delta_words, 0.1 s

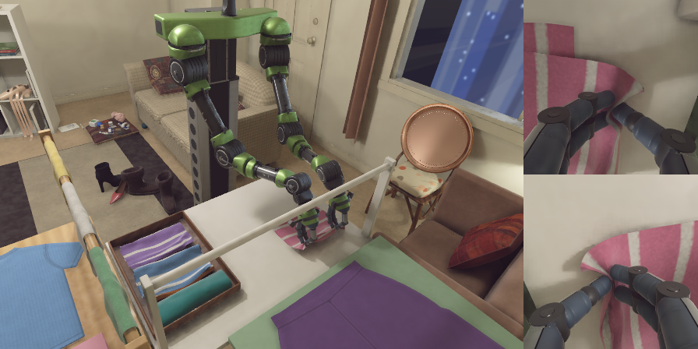R 216 952 872, 5 100 -6, -53 8 84, 0, tips 0 -7 147, 12 8 147, -12 10 147. L 349 952 962, 5 100 -6, 61 -8 -79, 0, tips 0 10 146, 12 -4 148, -12 -5 148. Base. Camera 1004, 3 59 80, 100 -5 0

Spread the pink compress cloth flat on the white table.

R left 10 up 25 away 12 tipnear 2 tipright 1t500511495i500491497m500492497 L left 11 up 25 away 16 tipnear 2 tipright 2t500489495i500510495m500510496
